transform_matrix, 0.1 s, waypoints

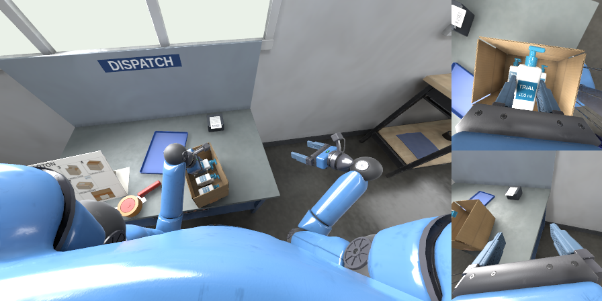R 491 -290 334, 63 53 -57, 65 -76 0, 94. L 406 158 247, 29 -20 -93, -86 -48 -16, 43. Base. Camera 99 7 892, 53 6 -84, 11 -99 0
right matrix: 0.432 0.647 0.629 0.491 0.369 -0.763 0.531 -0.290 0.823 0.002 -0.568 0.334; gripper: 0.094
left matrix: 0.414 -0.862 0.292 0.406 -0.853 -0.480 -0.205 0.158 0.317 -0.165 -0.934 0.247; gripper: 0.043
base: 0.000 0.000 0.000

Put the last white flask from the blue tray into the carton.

right matrix: 0.433 0.647 0.628 0.491 0.369 -0.763 0.531 -0.290 0.823 0.002 -0.569 0.333
left matrix: 0.466 -0.869 0.166 0.393 -0.853 -0.491 -0.176 0.157 0.235 -0.060 -0.970 0.189; gripper: 0.034
